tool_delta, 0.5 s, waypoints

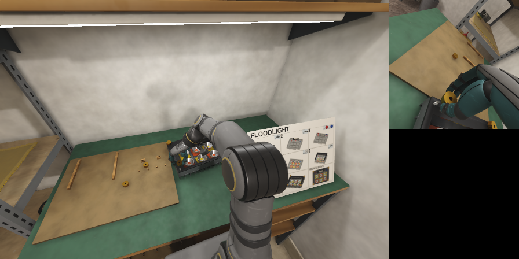R -68 515 421, 0 100 -1, -99 0 -10, 18, tips 13 21 105, 18 51 105, 4 52 105. Base. Camera 620, 0 62 79, 100 0 0

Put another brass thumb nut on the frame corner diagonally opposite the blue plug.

R503500520495518500485t501511498i499493498m500497499 B500500500
